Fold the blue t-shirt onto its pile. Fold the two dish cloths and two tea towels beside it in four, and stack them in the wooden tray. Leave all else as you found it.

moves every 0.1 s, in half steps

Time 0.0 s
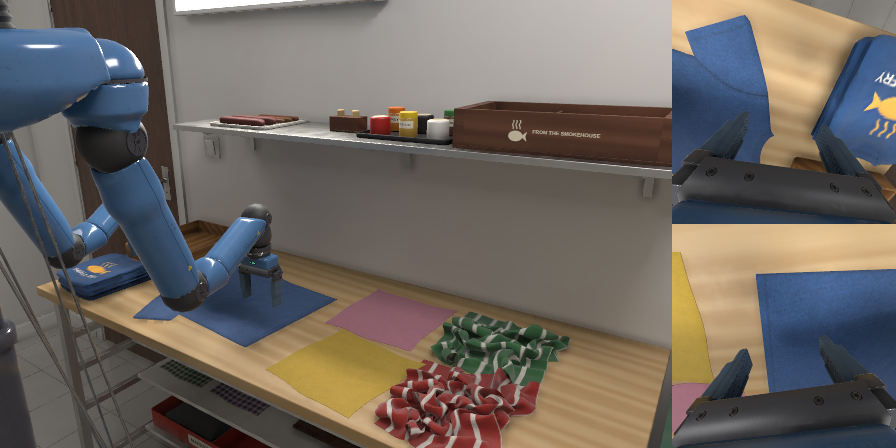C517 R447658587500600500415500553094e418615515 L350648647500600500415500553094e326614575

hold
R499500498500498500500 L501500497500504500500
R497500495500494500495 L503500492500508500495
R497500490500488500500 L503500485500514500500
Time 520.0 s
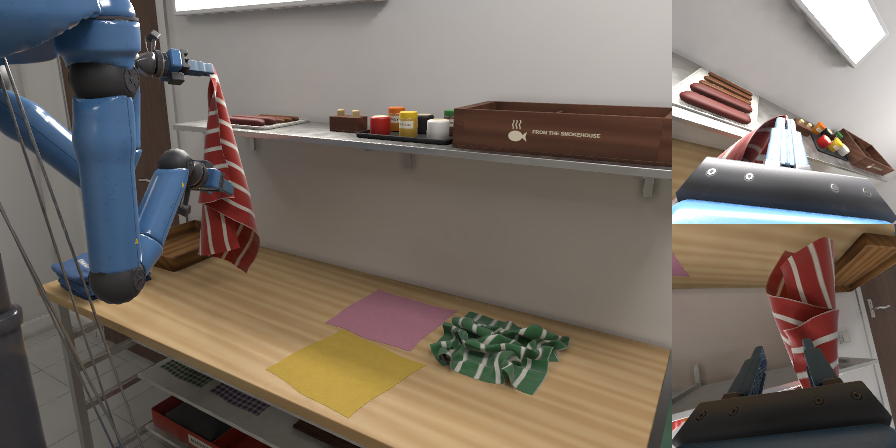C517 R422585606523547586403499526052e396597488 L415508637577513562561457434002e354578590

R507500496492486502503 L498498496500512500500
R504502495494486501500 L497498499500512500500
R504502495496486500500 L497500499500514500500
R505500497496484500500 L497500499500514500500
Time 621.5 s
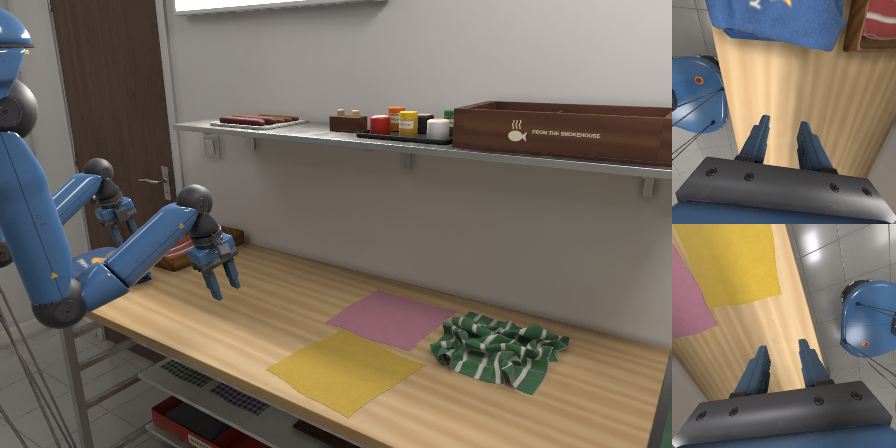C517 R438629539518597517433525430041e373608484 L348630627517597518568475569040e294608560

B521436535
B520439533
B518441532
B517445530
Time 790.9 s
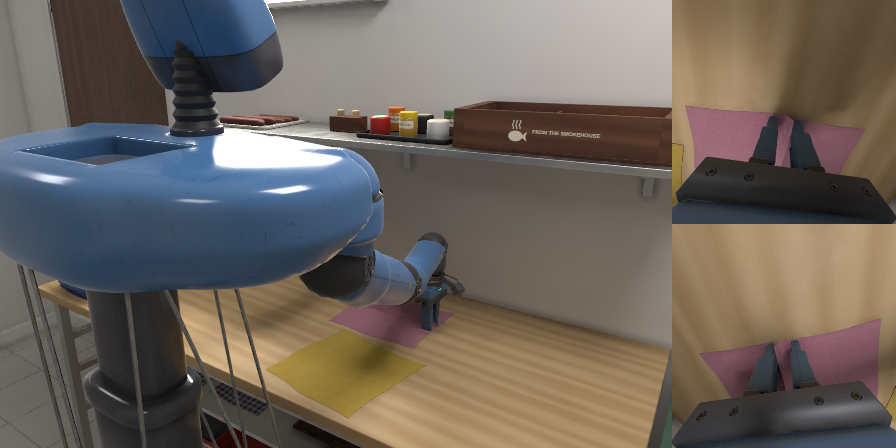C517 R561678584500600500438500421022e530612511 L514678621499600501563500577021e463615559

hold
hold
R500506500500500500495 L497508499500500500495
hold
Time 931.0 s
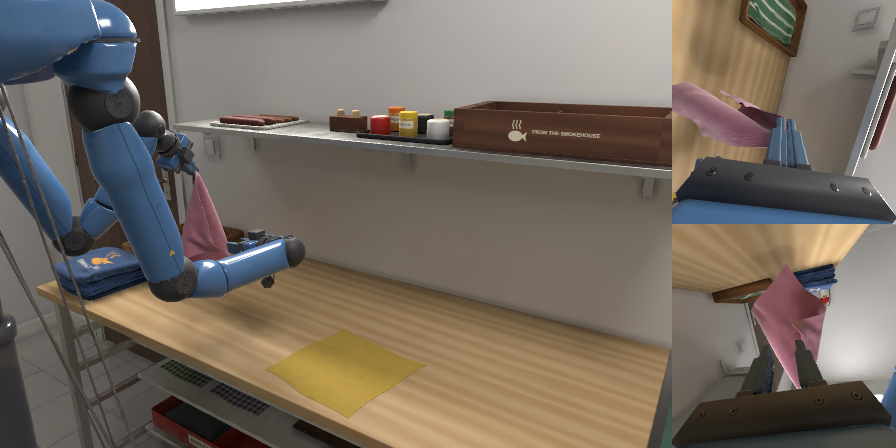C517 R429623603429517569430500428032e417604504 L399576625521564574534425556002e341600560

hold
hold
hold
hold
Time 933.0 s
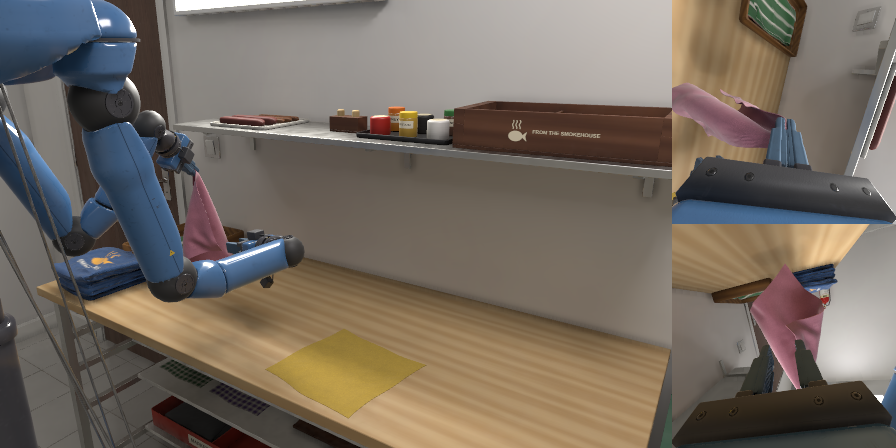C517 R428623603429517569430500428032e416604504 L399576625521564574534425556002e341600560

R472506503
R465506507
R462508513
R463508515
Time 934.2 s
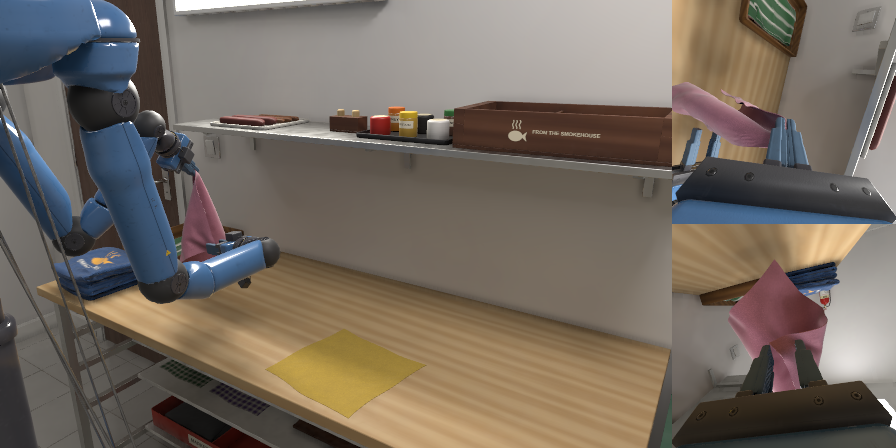C517 R412627611429517569430500428032e412605504 L399576625521564574534425556002e341600560

R500500500
hold
hold
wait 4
R503498501500500500512
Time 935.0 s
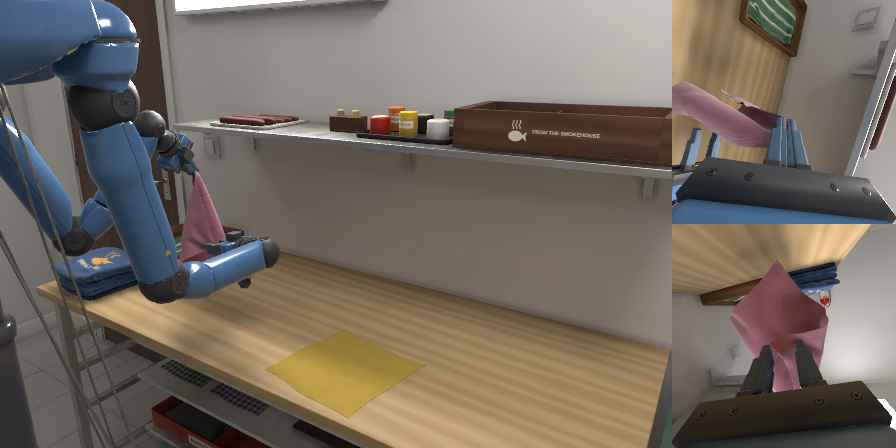C517 R412627611429517569430500428032e412605504 L399576625521564574534425556002e341600560

R504498500500500500524
R506500499
R505500502
hold
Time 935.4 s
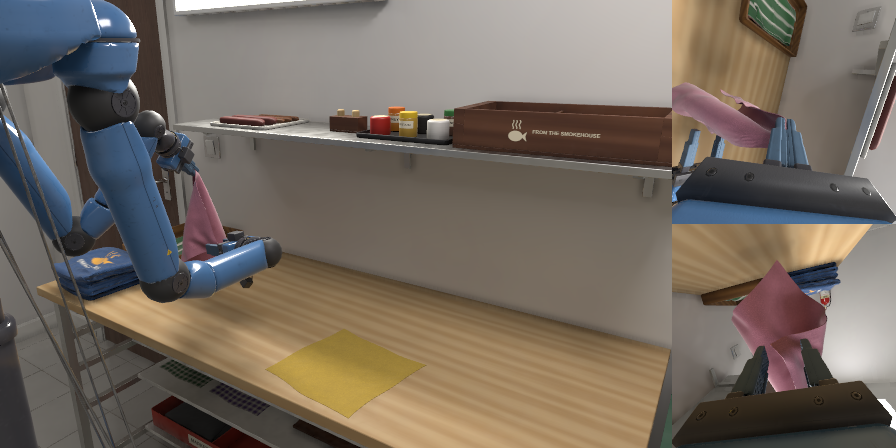C517 R414626611429517569430500428053e413605504 L399576625521564574534425556002e341600560

R499500503
hold
R496500502
hold
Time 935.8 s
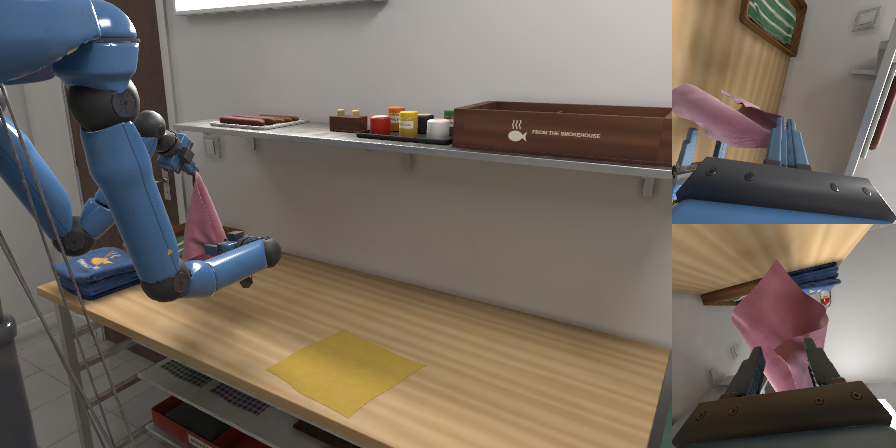C517 R413627612429517569430500428056e413605505 L399576625521564574534425556002e341600560

hold
hold
hold
hold
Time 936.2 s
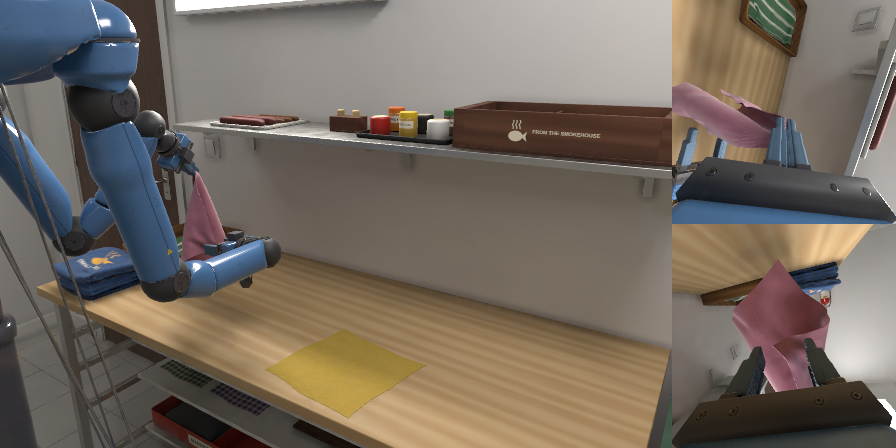C517 R413627612429517569430500428056e413605505 L399576625521564574534425556002e341600560

hold
hold
hold
hold
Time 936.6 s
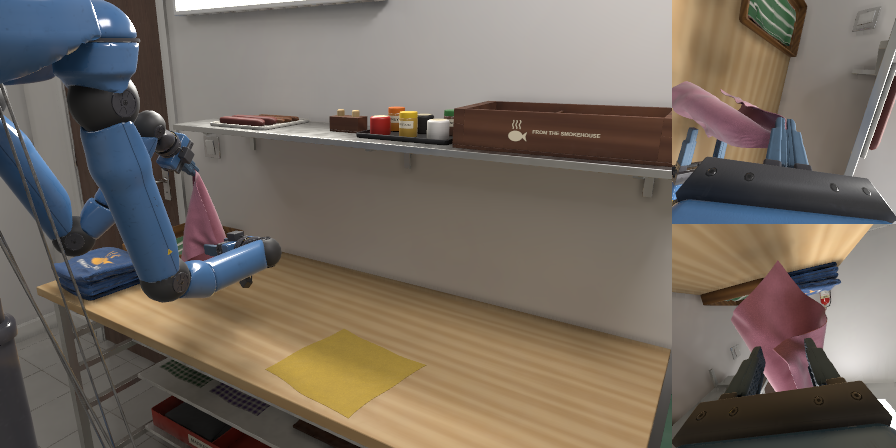C517 R413627612429517569430500428056e413605505 L399576625521564574534425556002e341600560

R500498500500500500488
R500500500
R497502499500500500476
hold
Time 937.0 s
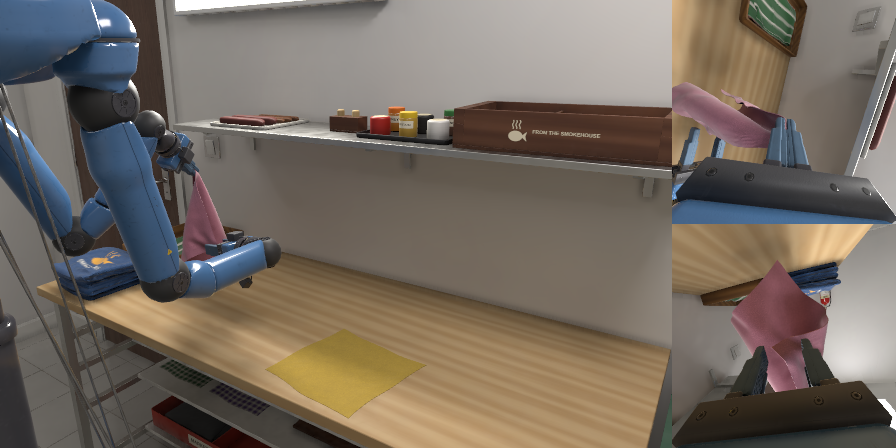C517 R413627612429517569430500428041e413605505 L399576625521564574534425556002e341600560

R497502499
R498500501500500500487
R498500501
R500500500500500500490
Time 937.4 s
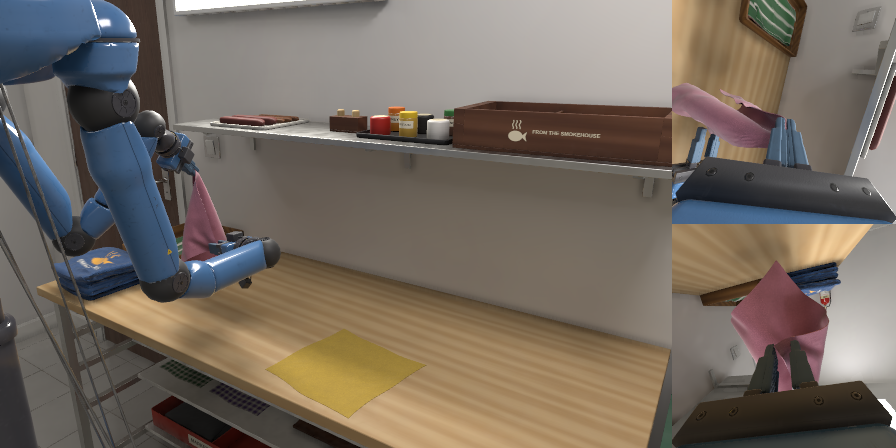C517 R413627612429517569430500428020e412605505 L399576625521564574534425556002e341600560

hold
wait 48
R500498500500500500495
R500498500500500500495
R499500498500500500495
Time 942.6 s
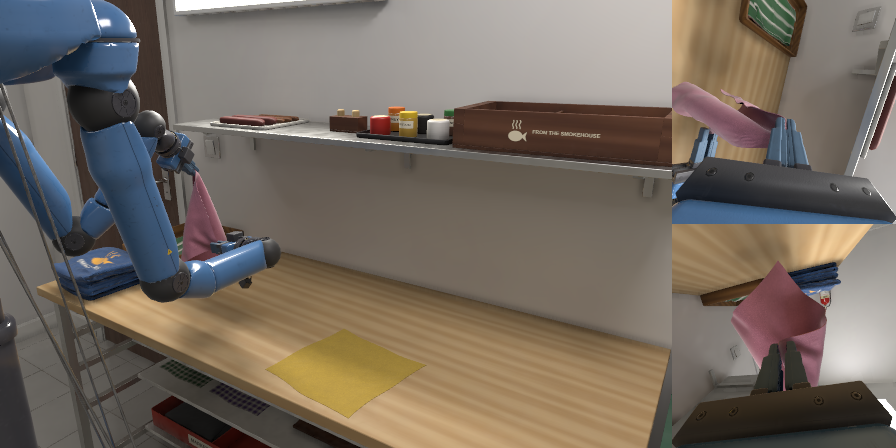C517 R413627612429517569430500428010e412605505 L399576625521564574534425556002e341600560

hold
hold
hold
hold
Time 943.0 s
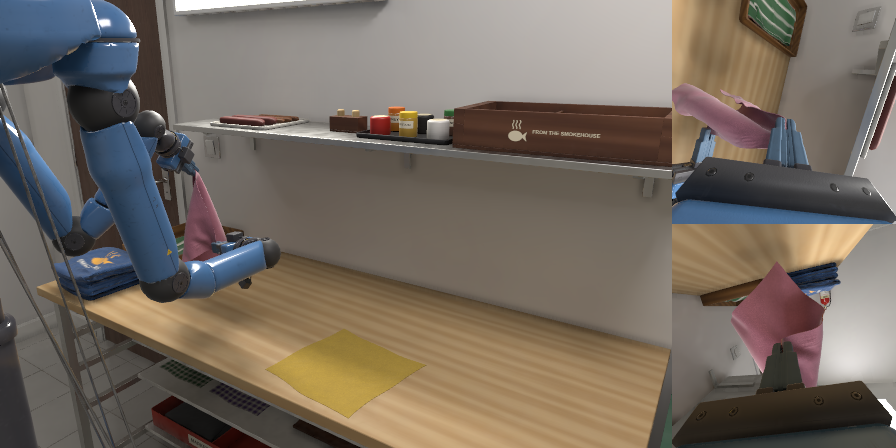C517 R413627612429517569430500428002e412605504 L399576625521564574534425556002e341600560

hold
hold
hold
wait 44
R504498498500500496500 L497500499
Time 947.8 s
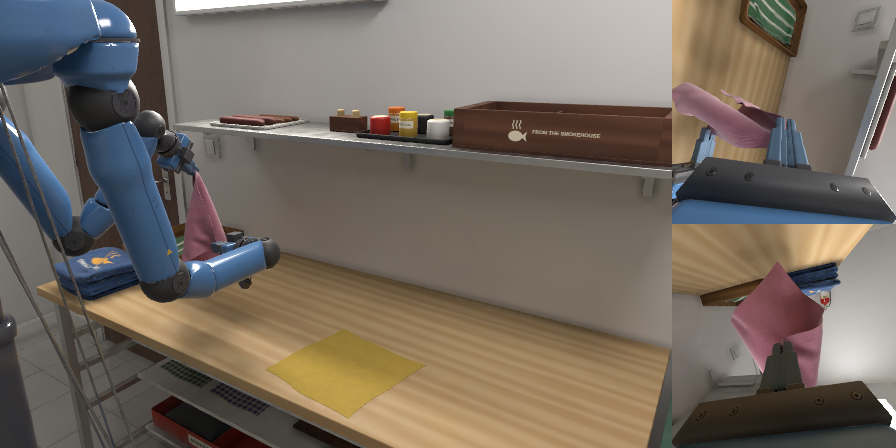C517 R413627612429517569430500428002e412605504 L399576625521564574534425556002e341600560

R512496496500500491500 L495502496499498498500
R516496492500500487500 L492502493
R521494489501500484500 L491504491497498499500
R527492486500498478500 L489506488497496499500
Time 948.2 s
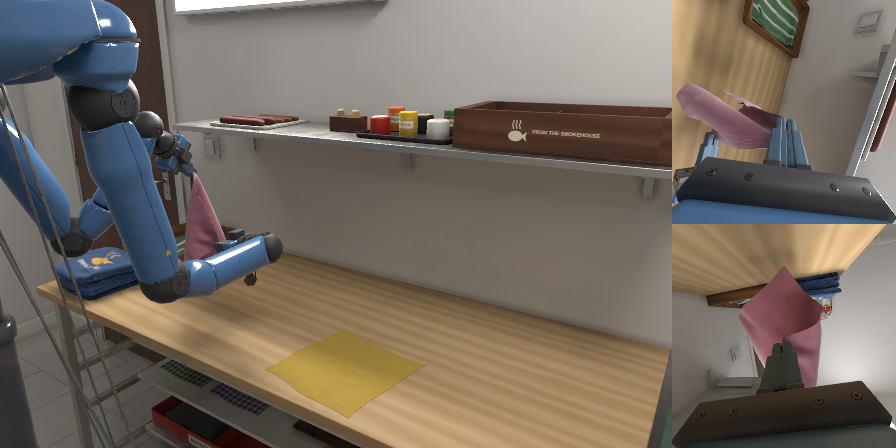C517 R415627611431522569431506428002e412605504 L398577624521565573532425557002e340601559

R531490486500498473500 L488508486496496497500
R530488484500500473500 L488510486496496497500
R530488484500500473500 L486512485496494497500
R529488483499498471500 L486512482496496497500
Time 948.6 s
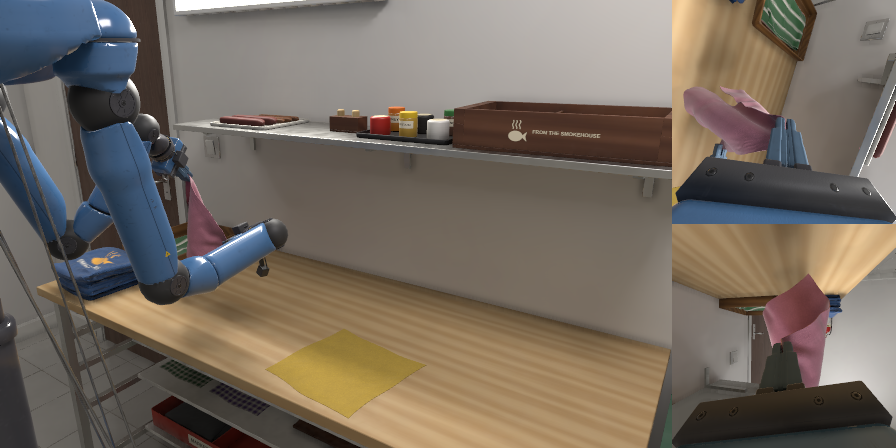C517 R423624607437538568434521428002e413605502 L395579621519567572528426561002e338602557

R529488483499498471500 L488512481496496497500
R528488484500498473500 L488516481496496497500
R527488482501498472500 L487518480496496497500
R526486480501500472500 L486518478496496497500
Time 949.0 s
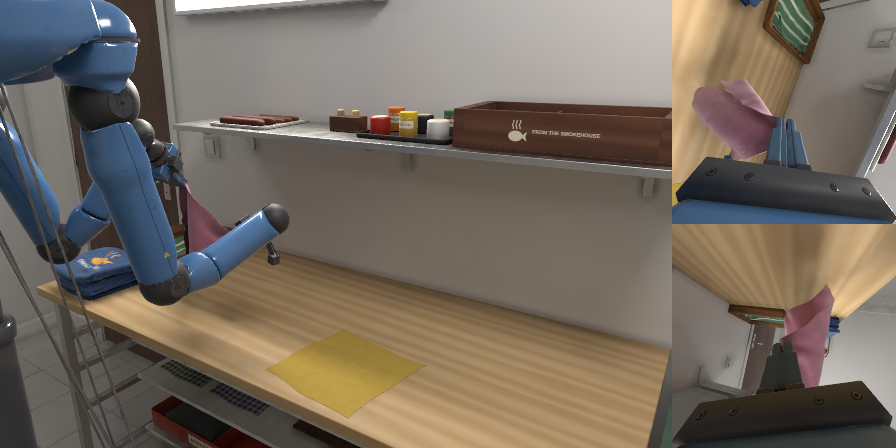C517 R430621603446551567441534427002e413605501 L392583616518568571525427564002e334603555

R524486481500500473500 L488520477496496497500
R521486480500498473500 L487522475496496497500
R520486478499498471500 L487522475496494497500
R519486479499500471500 L489524474496494497500
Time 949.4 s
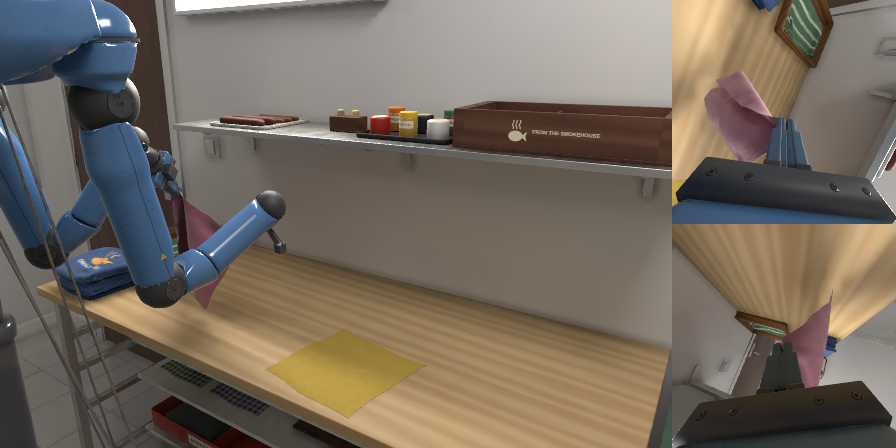C517 R435618598457561567450546426002e412606500 L390588611517570569521429567002e328605551

R518486477500500473500 L490526471496496497500
R515486477501498472500 L489526470495496498500
R515484477501498472500 L488528468495496498500
R514484475500498473500 L488530468496496497500
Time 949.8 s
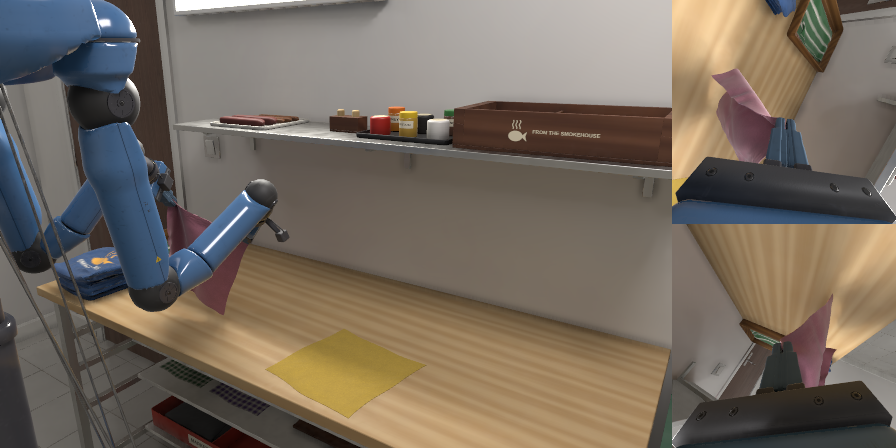C517 R438615593471569567462556426002e409606497 L387594604516572568518430570002e322606548

R511486474499500471500 L490530467496496497500
R510486475499500471500 L492532466496496497500
R509486473500498473500 L491532464496496497500
R507486474500498473500 L491534464496496497500
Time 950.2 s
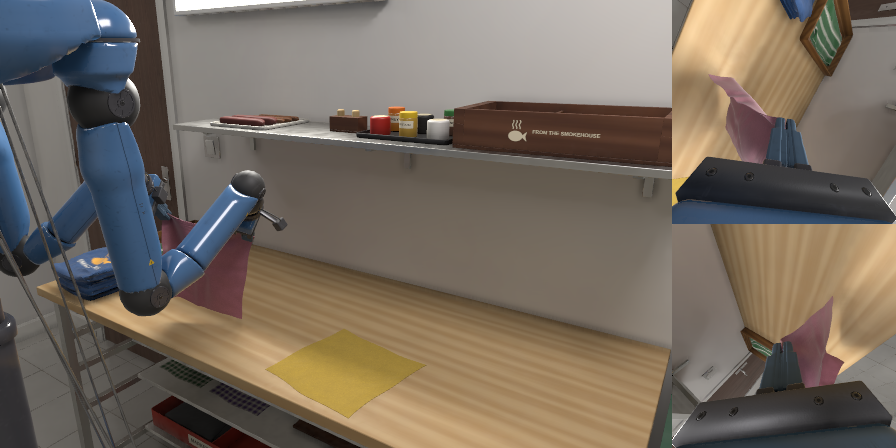C517 R441612587486574566475562425002e406607493 L385601597515573567514432572002e314607546

R505484475500500473500 L493534465496496497500
R504486478501500475500 L495528469496496497500
R503490480501498479500 L495524473495496498500
R502492486500498487500 L496518479
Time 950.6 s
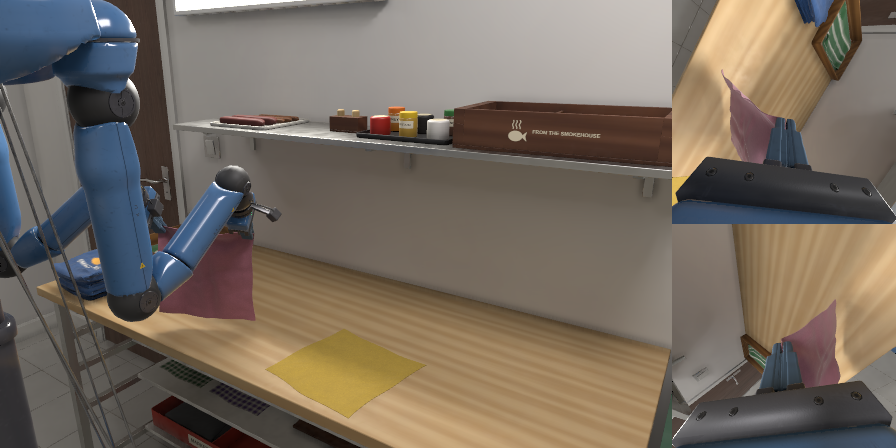C517 R442609582498575566487565426002e402607488 L384607591515574565511433573002e308607545

R500494491500500491500 L499512485
R500498496 L501506493
L500502500500498500500
hold
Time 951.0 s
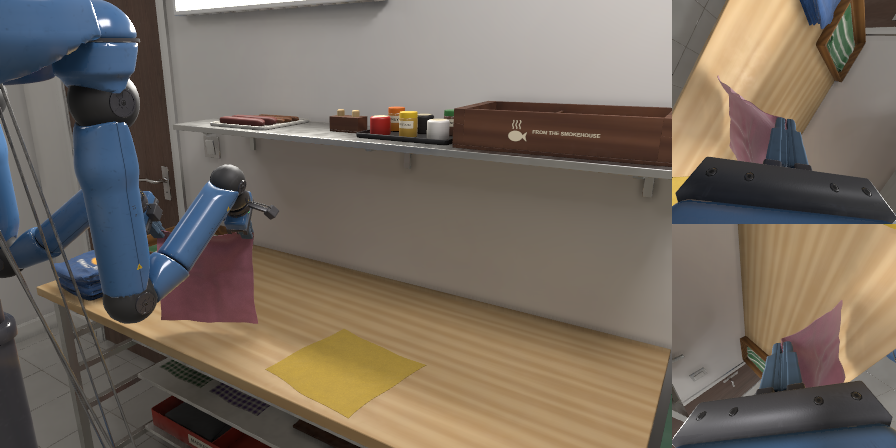C517 R442608581503575566491566425002e401607487 L383609588514575565511434574002e307607545

hold
hold
hold
hold
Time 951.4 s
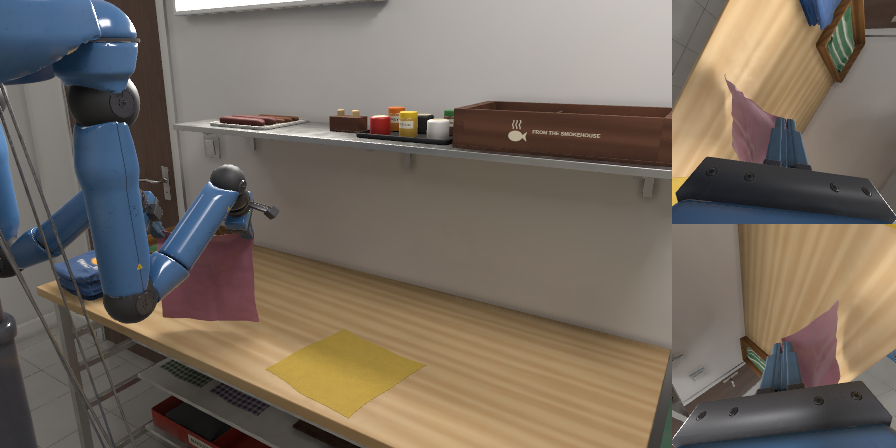C517 R442608581502575566491566425002e401607487 L383609588514575565510434574002e307607545

hold
hold
hold
hold
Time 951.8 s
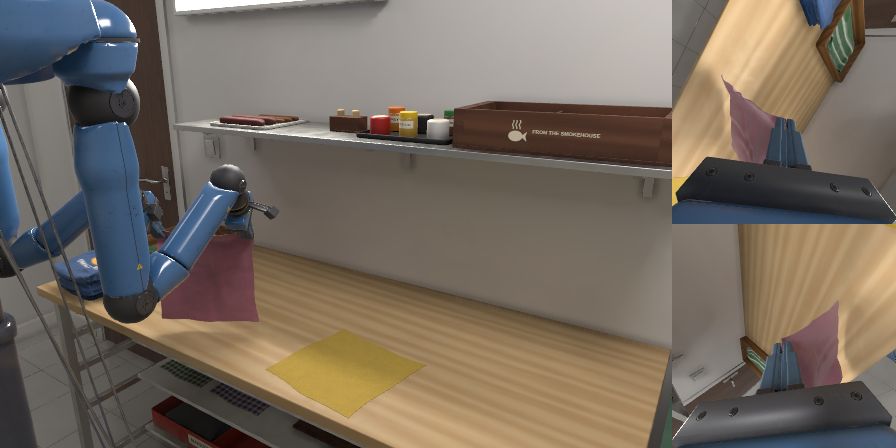C517 R442608581502575566491566425002e401607487 L383609588514575565510434574002e307607545

hold
hold
hold
hold
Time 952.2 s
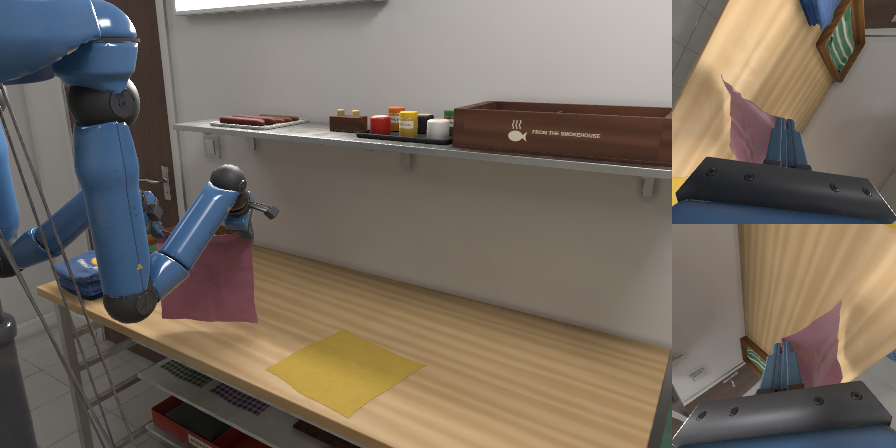C517 R442608581502575566491566425002e401607487 L383609588514575565510434574002e307607545

hold
hold
hold
hold
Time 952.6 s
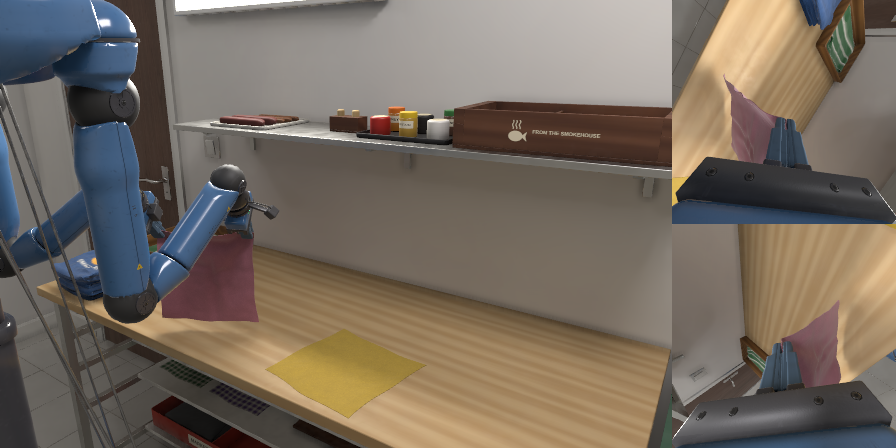C517 R442608581502575566491566425002e401607487 L383609588514575565510434574002e307607545

hold
hold
R501504506499500498500 L501504506499500498500
R503508514497500499500 L503508514497500499500
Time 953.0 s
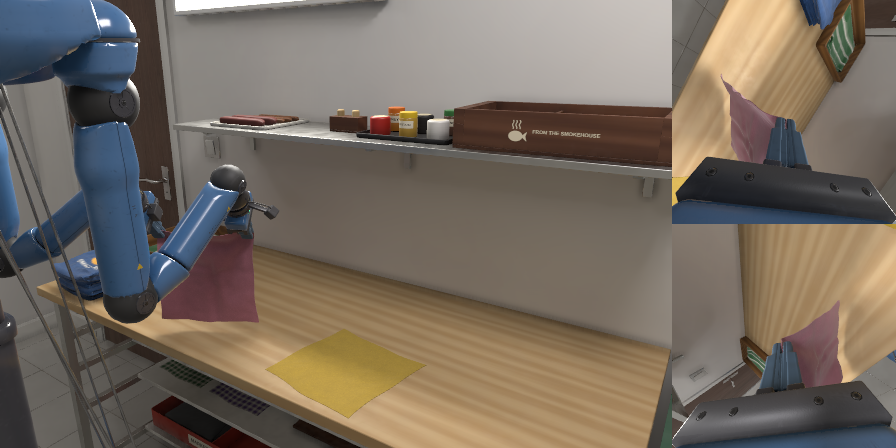C517 R442609581503575566491566425002e402607487 L384610589514575565510434574002e307607545

R503512523496500500500 L502514521494500501500
R504518529494500501500 L502518530494500501500
R506524538492500502500 L504522538494500501500
R507526544491500500500 L505526545491500500500
